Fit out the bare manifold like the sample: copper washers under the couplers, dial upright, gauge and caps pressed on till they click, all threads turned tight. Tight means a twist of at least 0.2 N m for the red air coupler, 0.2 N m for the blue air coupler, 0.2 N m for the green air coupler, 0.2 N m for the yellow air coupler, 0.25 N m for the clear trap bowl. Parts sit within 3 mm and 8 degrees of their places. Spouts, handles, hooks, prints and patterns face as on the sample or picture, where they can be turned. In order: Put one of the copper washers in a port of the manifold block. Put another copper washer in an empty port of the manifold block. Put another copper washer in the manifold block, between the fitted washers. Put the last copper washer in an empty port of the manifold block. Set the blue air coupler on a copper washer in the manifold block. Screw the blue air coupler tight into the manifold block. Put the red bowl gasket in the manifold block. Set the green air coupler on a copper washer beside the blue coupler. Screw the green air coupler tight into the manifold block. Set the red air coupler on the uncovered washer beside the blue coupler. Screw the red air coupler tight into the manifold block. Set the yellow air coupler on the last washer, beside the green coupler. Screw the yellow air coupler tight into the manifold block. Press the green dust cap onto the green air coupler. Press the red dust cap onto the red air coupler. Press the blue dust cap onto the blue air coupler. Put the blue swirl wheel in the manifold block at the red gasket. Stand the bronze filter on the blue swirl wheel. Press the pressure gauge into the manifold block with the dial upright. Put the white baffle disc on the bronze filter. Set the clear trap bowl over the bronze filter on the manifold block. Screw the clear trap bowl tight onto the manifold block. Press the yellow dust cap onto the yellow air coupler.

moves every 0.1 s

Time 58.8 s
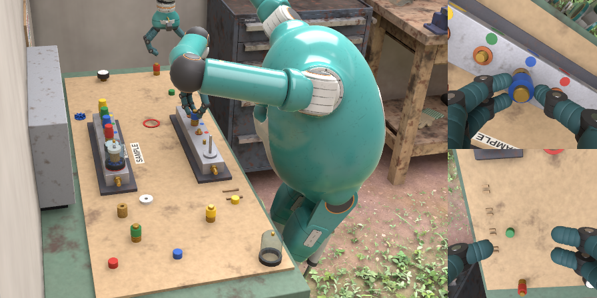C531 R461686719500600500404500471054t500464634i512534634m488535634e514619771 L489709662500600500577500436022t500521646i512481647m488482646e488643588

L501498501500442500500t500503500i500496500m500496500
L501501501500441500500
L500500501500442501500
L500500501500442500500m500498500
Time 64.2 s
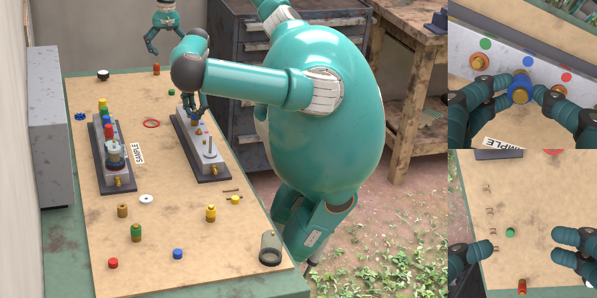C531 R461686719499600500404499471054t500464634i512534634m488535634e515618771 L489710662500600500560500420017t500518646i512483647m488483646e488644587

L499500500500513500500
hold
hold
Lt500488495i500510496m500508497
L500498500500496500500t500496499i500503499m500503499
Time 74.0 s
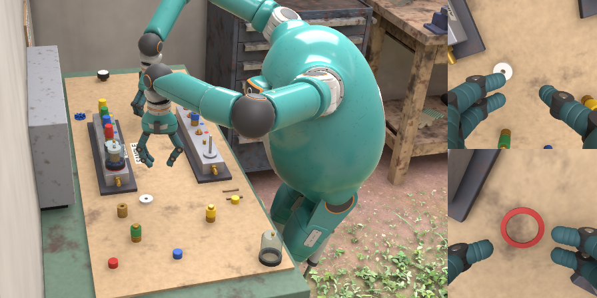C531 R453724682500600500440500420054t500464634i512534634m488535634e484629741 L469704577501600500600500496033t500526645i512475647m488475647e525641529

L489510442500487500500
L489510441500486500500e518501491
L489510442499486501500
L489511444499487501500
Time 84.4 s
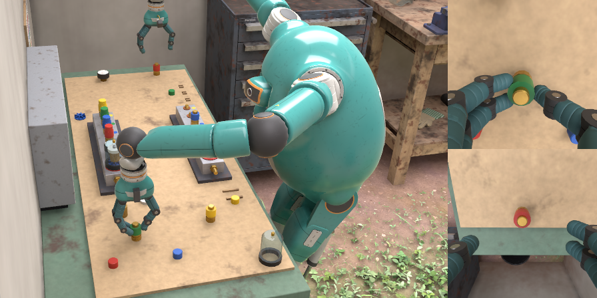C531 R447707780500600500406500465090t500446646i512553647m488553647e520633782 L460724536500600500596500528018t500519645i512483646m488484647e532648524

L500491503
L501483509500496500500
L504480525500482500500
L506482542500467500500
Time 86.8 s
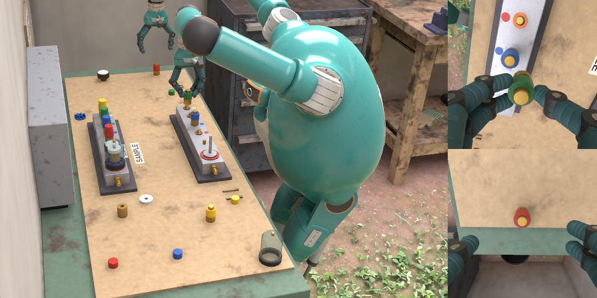C531 R447707780500600500407500465090t500446646i512553647m488553647e520633782 L483695667500600500415500448018t500519645i512483646m488484646e494622594

L504520531500482500500
L502523516
L501517506501498500500
L500508501
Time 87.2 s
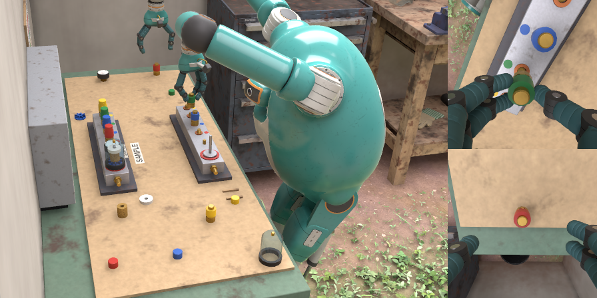C531 R447707780500600500407500465090t500446646i512553647m488553647e520633782 L484704676500600500425500434018t500519645i512483646m488484646e493625604

hold
hold
L500501500
L500506500
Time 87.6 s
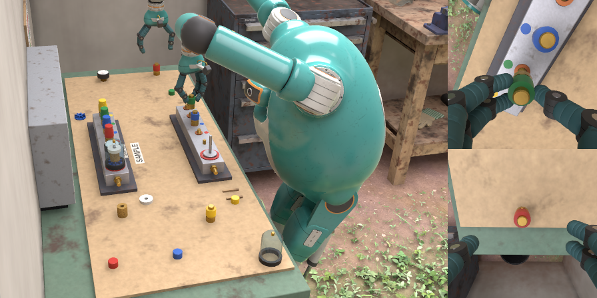C531 R447706780500600500406500465090t500446646i512553647m488553647e520633782 L484705676500600500425500434018t500519645i512483646m488484646e493626604

L500511499
L501511499
L501509500
L500507500
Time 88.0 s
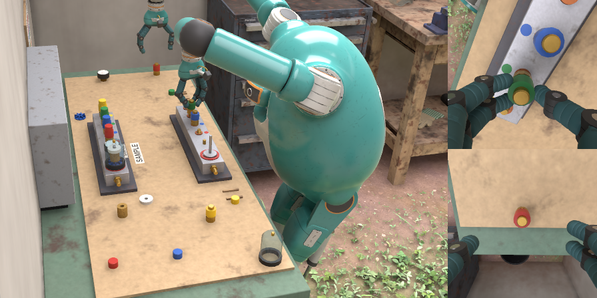C531 R447706780500600500407500465090t500446646i512553647m488553647e520633782 L485709676500600500425500434018t500519645i512483646m488484646e492628604

L500506500
L500504500
L500501500
hold
hold
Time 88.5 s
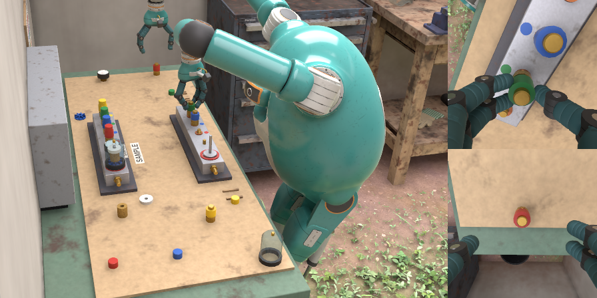C531 R447707780500600500407500465090t500446646i512553647m488553647e520633782 L484710676500600500425500434018t500519645i512483646m488485646e492629605

L500500500500525500500t500487495i500510497m500510496
L500500500500550500500t500486495
L500500499500559500500
L500500499500559500500i500511496
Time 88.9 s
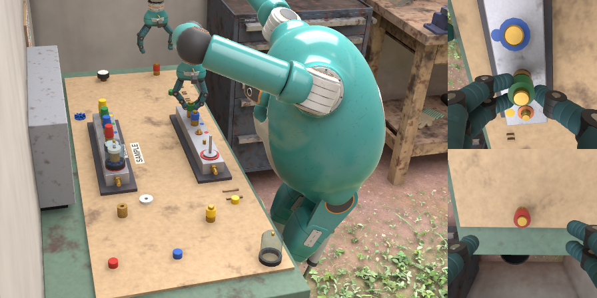C531 R447707780500600500407500465090t500446646i512553647m488553647e520633782 L485710676500600500400500498018t500519645i512483646m488485646e490633604

L500500499500560500500
L500500499500560500500e498508498
L500500499500559500500
L500500499500559500500
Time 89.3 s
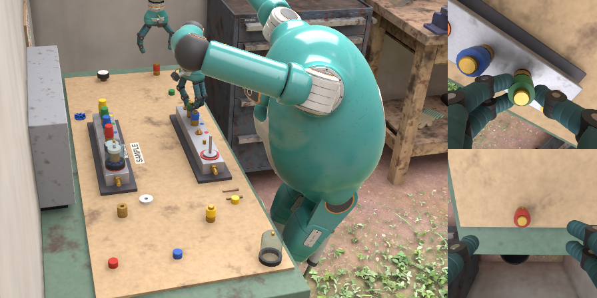C531 R447706780500600500407500465090t500446646i512553647m488553647e520633782 L485710676500600500435500576018t500519645i512483646m488485646e489637603

L499500499500560500500
L499500499500560500500
L499500499500559500500
L499500500500559500500
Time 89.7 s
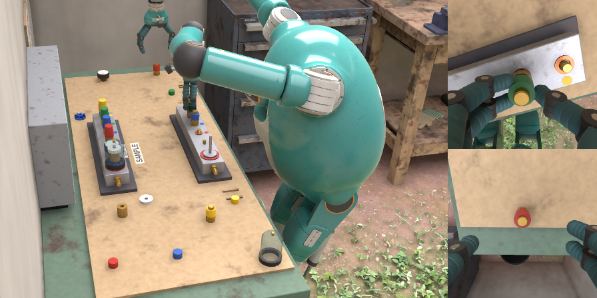C531 R447706780500600500407500465090t500446646i512553647m488553647e520633781 L485711676500600500519500598018t500519645i512483646m488485646e488641602

L499500500500559500500
L499500500500560500500e499504499
L499500500500560500500
L499500500500560500500
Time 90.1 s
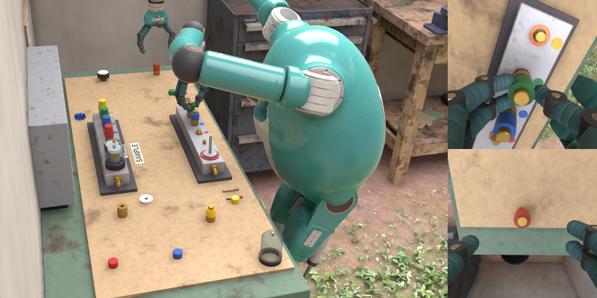C531 R447706780500600500407500465090t500446646i512553647m488553647e520633782 L485711676500600500588500547018t500519645i512483646m488485646e488644601

L499500500500560500500
L499500500500559500500
L499500501500559500500
L499500501500560500500
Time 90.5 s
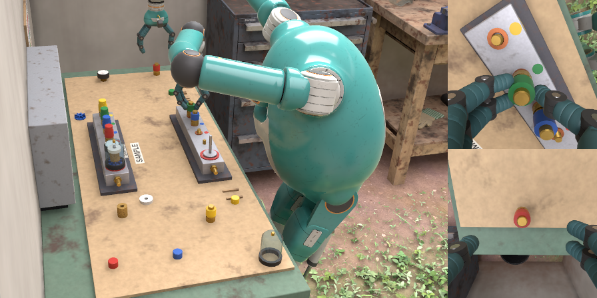C531 R447706780500600500407500465090t500446646i512553647m488553647e520633782 L485711675500600500592500462018t500519645i512484646m488485646e487647601

L499500501500560499500
L500500501500556499500
L500500501500535500500
L500500501500513500500
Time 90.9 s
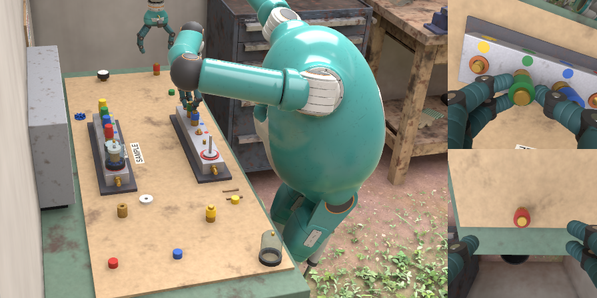C531 R447706780500600500407500465090t500446646i512553647m488553647e520633782 L485711675500600500551500414018t500519645i512484646m488485646e487649601

L500500501500503500500
hold
hold
Lt500489496i500508498m500507497
L500499500500495500500t500496499i500503499m500503499e501495500
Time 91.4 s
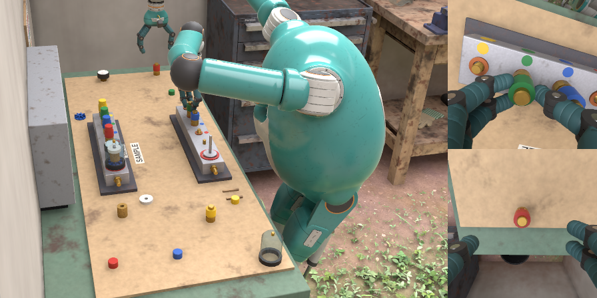C531 R447706780500600500407500465090t500446646i512553647m488553647e520633782 L485711675500600500550500413018t500519645i512484646m488485646e487650601

L500497501500475500500t500501500i500499500m500499500
L501496501500454500500t500502500i500498500m500498500
L501497501500444501500t500503500i500497500m500497500
L500498500500442501500i500496500m500497500
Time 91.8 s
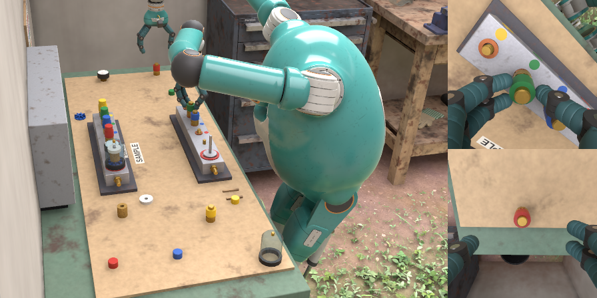C531 R447707780500600500407500465090t500446646i512553647m488553647e520633781 L485710676500600500589500454023t500522646i512482646m488482646e487647601

L500500500500441500500t500502500
L500500500500441500500t500501500m500497500
L500500500500442500500i500498500m500497500
L500500500500441500500e501490501
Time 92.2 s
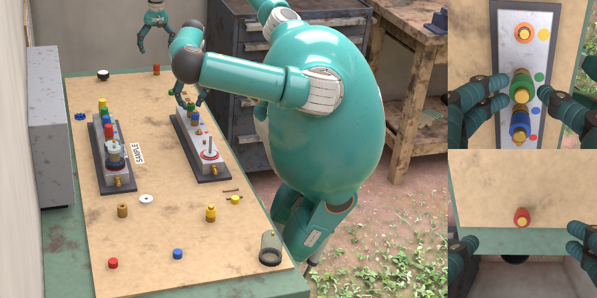C531 R447707780500600500407500465090t500446646i512553647m488553647e520633781 L485709676500600500592500538028t500524646i512478646m488479646e488645601

L500500500500441500500m500498500
L500500500500442501500
L500500500500442501500
L499500500500442500500
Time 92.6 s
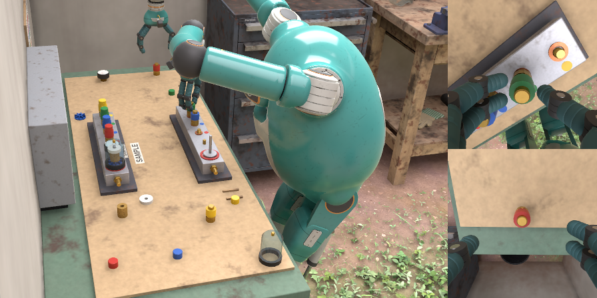C531 R447706780500600500406500465090t500446646i512553647m488553647e520633782 L485709676500600500530500595029t500524646i512477646m488477646e488641602

L499500500500441500500
L500500500500442500500
L500500500500442501500
L500500500500441501500
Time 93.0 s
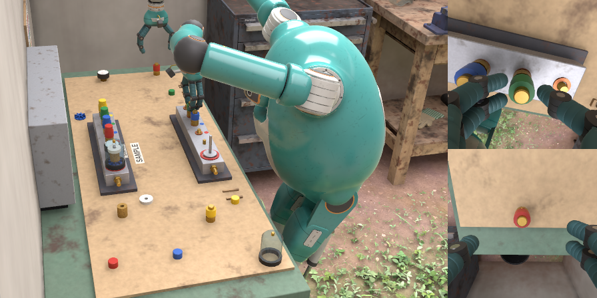C531 R447706780500600500407500465090t500446646i512553647m488553647e520633782 L485710676500600500446500584029t500524646i512477646m488477646e489638602

L500499500500442500500e504487502
L500500500500442500500
L499500499500442500500
L500501499500441500500
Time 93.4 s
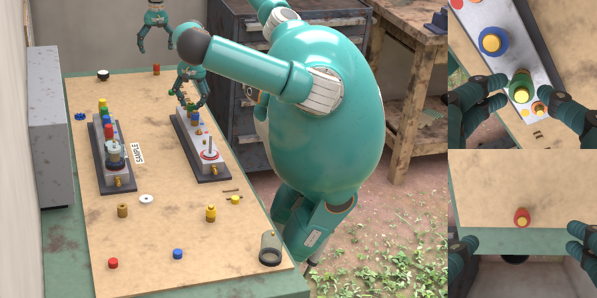C531 R447707780500600500407500465090t500446646i512553647m488553647e520633781 L485710676500600500401500513029t500524646i512477646m488477646e491633603

L500500500500441500500
L501500500500442500500
L500502500500442501500
L500504500500446501500t500495500i500504500m500504500
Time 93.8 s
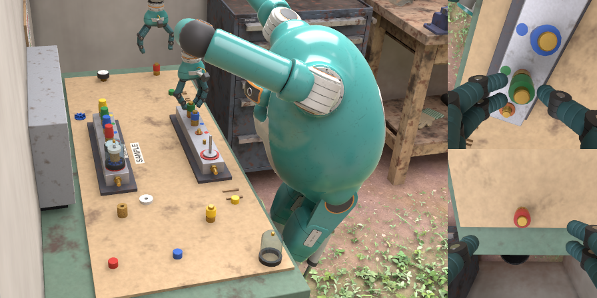C531 R447706780500600500407500465090t500446646i512553647m488553647e520633781 L484710676500600500427500432029t500524646i512477646m488477646e492628605

L501503500500466500500t500494500m500505500
Li500504500
L500500500500498500500t500499500i500505500m500505500
L500500500t500500499m500505500
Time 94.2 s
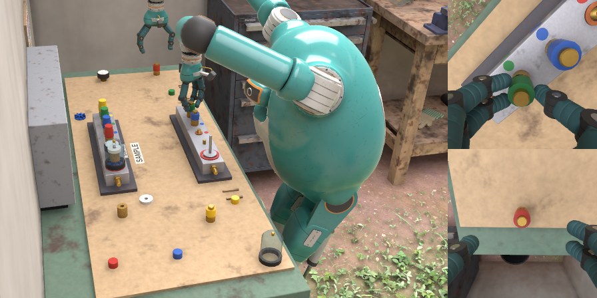C531 R447707780500600500407500465090t500446646i512553647m488553647e520633781 L485711675500600500450500413021t500520646i512482647m488482647e493626606

Lt500498499i500499500m500501500
Lt500491498i500503499m500503499
Lt500486495i500507497m500507497
L500500500500504500500t500485495i500509497m500509497
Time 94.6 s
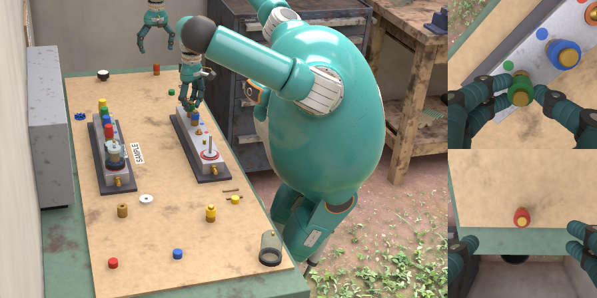C531 R447706780500600500407500465090t500446646i512553647m488553647e520633781 L484711675500600500450500414019t500518645i512482646m488483647e493626606

L500500501500524500500i500509497
L500500501500546500500t500486495i500510497m500510497
L500500501500556499500m500511496
L500500501500559499500t500484494i500511496e496510497
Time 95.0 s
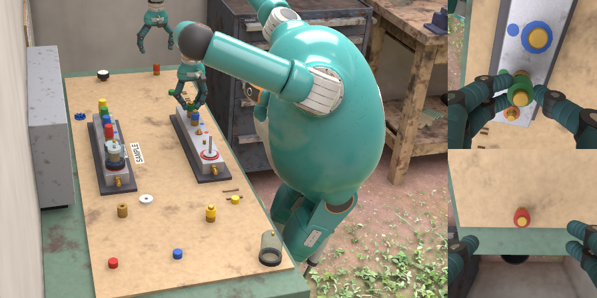C531 R447706780500600500407500465090t500446646i512553647m488553647e520633782 L484711676500600500407500463018t500518646i512483646m488483646e491630604

L500500501500559500500
L501500500500559500500m500511496
L501500500500558500500t500485494
L501500500500559500500
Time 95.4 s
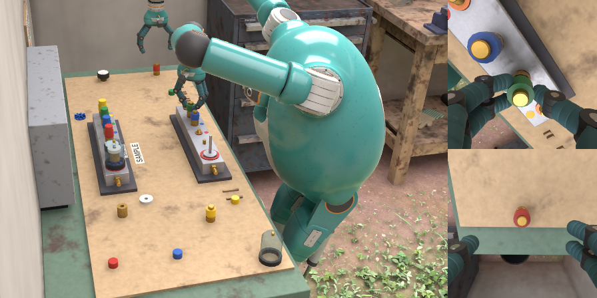C531 R447706780500600500406500465090t500446646i512553647m488553647e520633782 L484711676500600500412500548018t500518646i512483646m488483646e490635603

L501500500500559500500
L500500500500558499500
L500500500500559499500
L500500499500558500500e499506499
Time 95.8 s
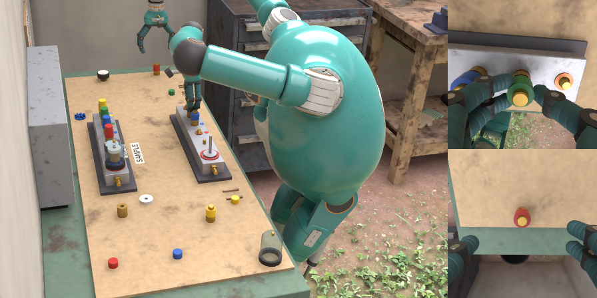C531 R447706780500600500407500465090t500446646i512553647m488553647e520633782 L485711676501600500480500598018t500518646i512483646m488483646e488640602

L500500499500559501500
L500500499500559500500
L500500499500559500500
L500500499500558500500
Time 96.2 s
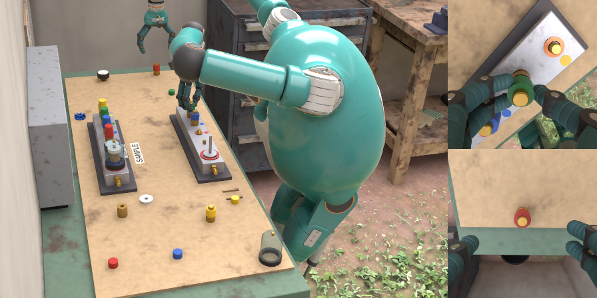C531 R447707780500600500407500465090t500446646i512553647m488553647e520633782 L485711676500600500563500578018t500518646i512483646m488483646e488643602

L499500499500558500500
L499500499500558500500
L499500499500558500500
L499500499500558500500e499502500
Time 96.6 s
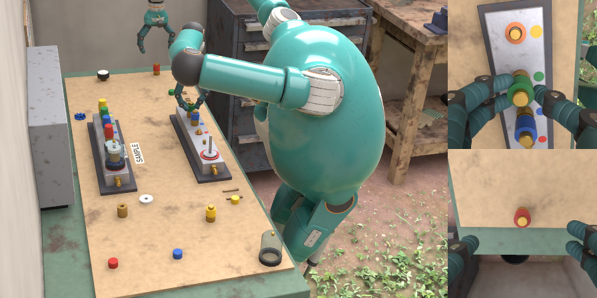C531 R447706780500600500407500465090t500446646i512553647m488553647e520633782 L485711676500600500600500503018t500518646i512483646m488483646e487646601

L499500500500558500500
L499500500500559500500
L498500500500559500500
L499500500500554500500
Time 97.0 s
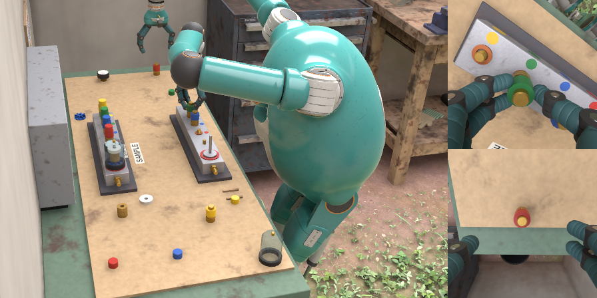C531 R447706780500600500407500465090t500446646i512553647m488553647e520633782 L485711675500600500567500426018t500518646i512483646m488483646e487648601

L499500500500534500500
L499500501500513500500
hold
hold
L499499501t500488496i500508498m500509497
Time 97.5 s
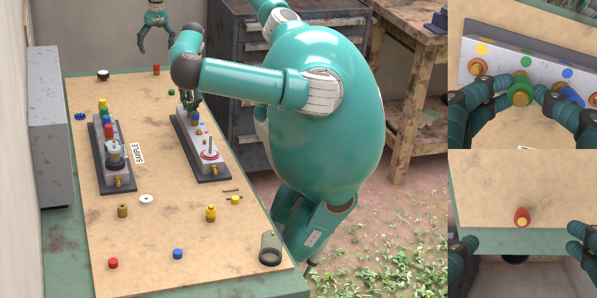C531 R447706780500600500407500465090t500446646i512553647m488553647e520633782 L485711675500600500550500413018t500518646i512483646m488483646e487649601

L499498501500495500500t500496499i500503499m500503499
L499497501500475501500t500501500i500499500m500499500
L500496501500454501500t500502500i500498500m500498500
L500496500501444500500t500502499i500496500m500496500
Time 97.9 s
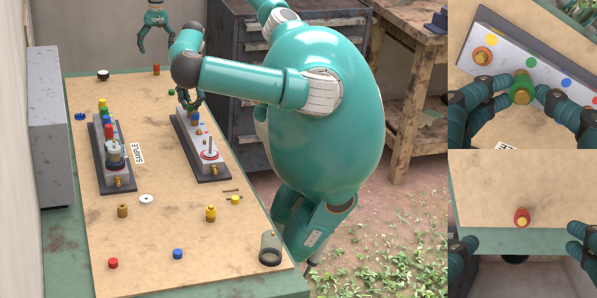C531 R447706780500600500407500465090t500446646i512553647m488553647e520633782 L485710676500600500577500436022t500521646i512482646m488482647e487648601

L500498500501441500500t500503499i500495500m500495500e502491500
L500500500500441500500i500497500
L500500501500442500500t500502500
L500502500500441500500i500499500
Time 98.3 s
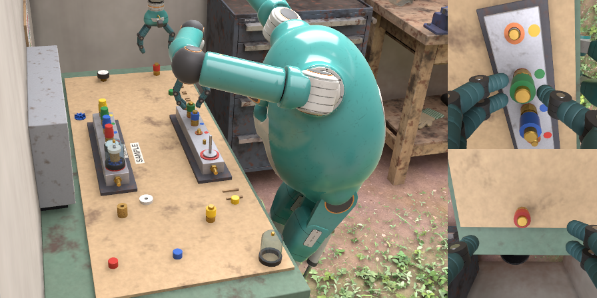C531 R447707780500600500407500465090t500446646i512553647m488553647e520633781 L485710676500600500598500518029t500524645i512478646m488478647e488644601

L500500500500441500500
L500500500500442500500
L500500501500442500500
L500500500500442500500e502489502
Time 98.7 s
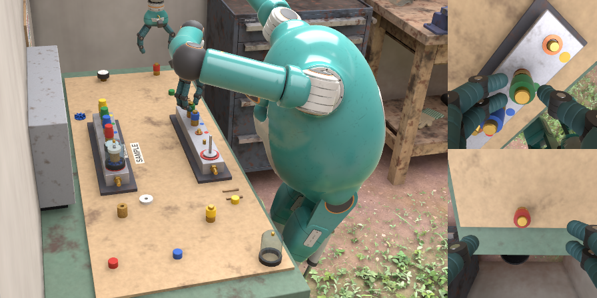C531 R447707780500600500407500465090t500446646i512553647m488553647e520633781 L485710676500600500550500587029t500524646i512477646m488477647e488642602

L500500500500441500500
L500499500500442501500
L499499500500442500500
L499500500500442500500
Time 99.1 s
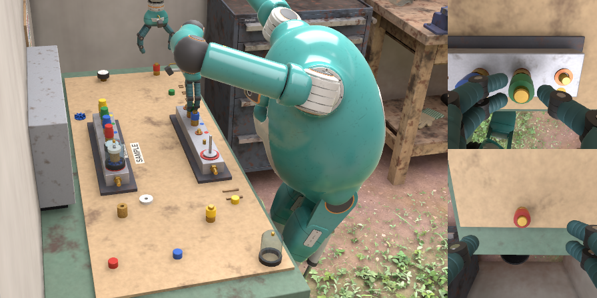C531 R447706780500600500407500465090t500446646i512553647m488553647e520633782 L485710676500600500466500594029t500524646i512477646m488477647e489638602

L500501500500441500500
L501500500500441500500
L500500499500442500500
L499500499500442500500
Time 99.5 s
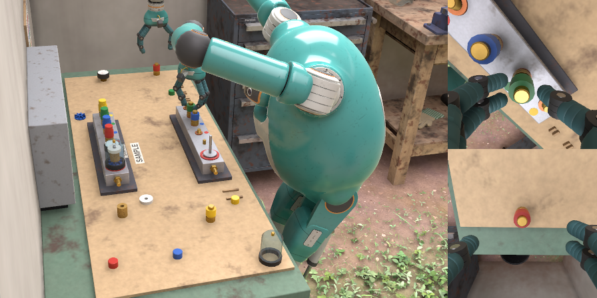C531 R447706780500600500407500465090t500446646i512553647m488553647e520633782 L485710676500600500410500544029t500524646i512477646m488477647e490634603

L500500499500441500500e505485505
L500500500500441500500
L501500500500441500500
L501502500500442500500
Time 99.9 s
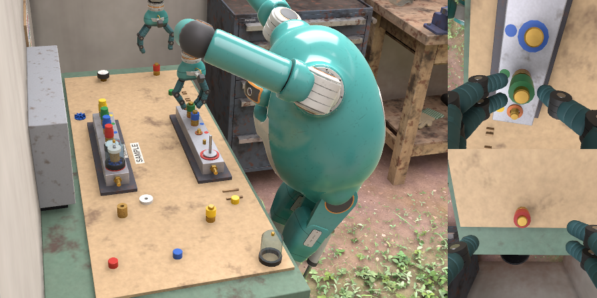C531 R447707780500600500407500465090t500446646i512553647m488553647e520633781 L485710676500600500414500449029t500524646i512477646m488477647e492628605

L500504500500446500500t500496500i500504500m500504500
L500503500500465500500t500495500i500505500m500505500
Lt500495500m500505500
L500500500i500505500m500505500
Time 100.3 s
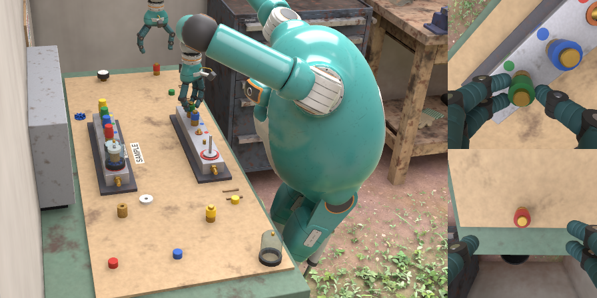C531 R447707780500600500407500465090t500446646i512553647m488553647e520633781 L485711675500600500450500413022t500521646i512481646m488481647e493625606

L500500500500500500500t500500499i500505500m500505500
Lt500498499i500501500m500501500
Lt500492497i500504498m500504498
Lt500486495i500507496m500508496
L500500500500504500500t500483494i500510496m500511496
L500500500500524500500i500510496m500511496
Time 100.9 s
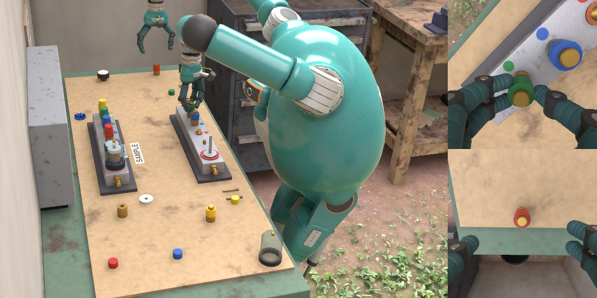C531 R447707780500600500407500465090t500446646i512553647m488553647e520633781 L485711675500600500449500414018t500519645i512483646m488483646e493625606

L500500501500546500500
L500500501500557500500
L500500501500558500500
L500500501500558500500
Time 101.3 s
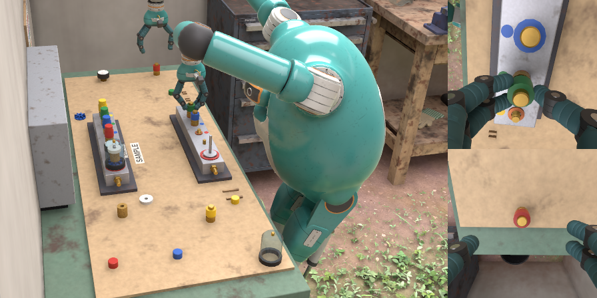C531 R447706780500600500407500465090t500446646i512553647m488553647e520633781 L484711676500600500404500474018t500518645i512483646m488483646e491631604

L500500500500558500500
L501500500500558500500
L501500500499559500500
L500500500499559500500
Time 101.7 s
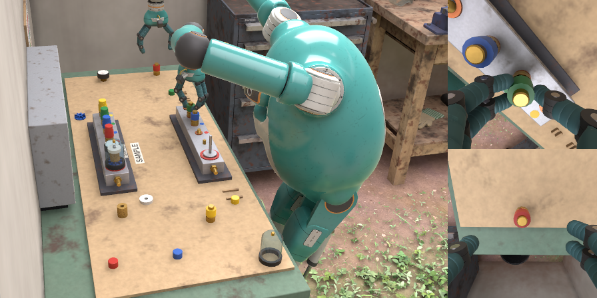C531 R447707780500600500407500465090t500446646i512553647m488553647e520633782 L484711676500600500418500557018t500518645i512483646m488483646e489636603

L500500500500559499500e498507499
L500500500500558500500
L500500499500558500500
L500500499500558500500
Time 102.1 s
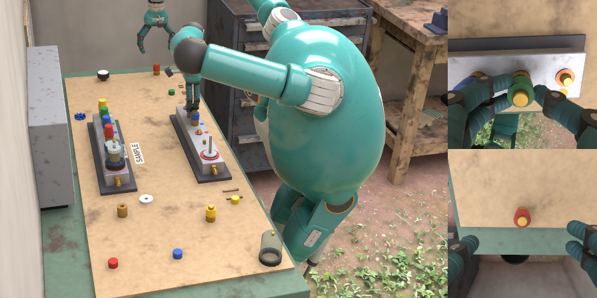C531 R447706780500600500407500465090t500446646i512553647m488553647e520633782 L485711676500600500491500600018t500518645i512483646m488483646e489640602

L500500499500559500500
L500500499500559500500
L500500499500558500500
R500500500 L499500499500558500500
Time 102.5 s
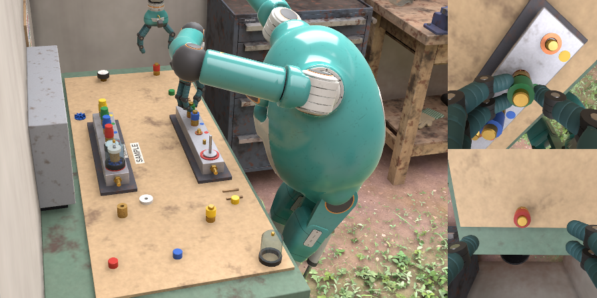C531 R447706780500600500407500465090t500446646i512553647m488553647e520633782 L485711676500600500570500571018t500518645i512483646m488483646e488644601

L499500499500559500500
L499500499499558500500e500501500
L499500500500558500500
L499500500500559500500
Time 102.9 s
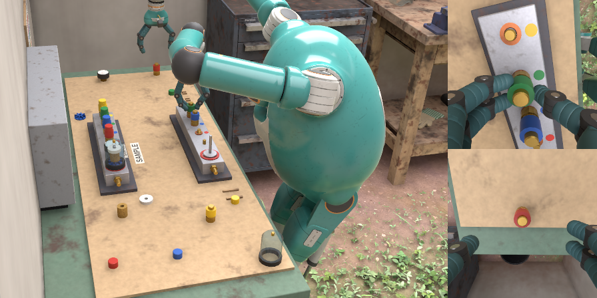C531 R447706780500600500407500465090t500446646i512553647m488553647e520633782 L485711676500600500600500492018t500518645i512483646m488483646e487646601

L499500500500559500500
L499500500500559500500
L499500500500554500500
L499499500500534500500
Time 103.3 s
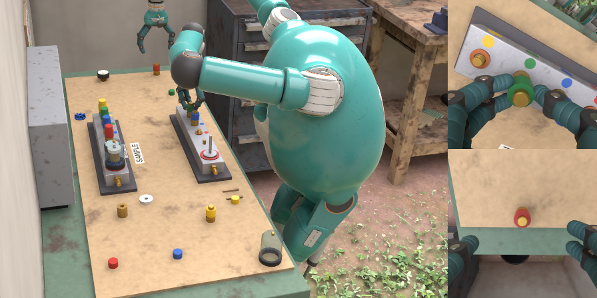C531 R447706780500600500407500465090t500446646i512553647m488553647e520633782 L485711675500600500560500420018t500518645i512483646m488483646e487648601

L499499501500513500500
hold
hold
Lt500489496i500508498m500508497
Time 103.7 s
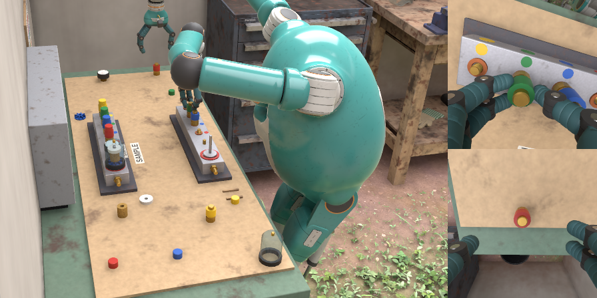C531 R447706780500600500407500465090t500446646i512553647m488553647e520633782 L485711675500600500550500413018t500518645i512483646m488484646e487649601

L499498501500495500500t500496499i500503499m500503499
L499497501500475500500t500501500i500499500m500499500
L500496501500454500500t500502500i500498500m500498500
L500496500500444501500t500502499i500496500m500496500
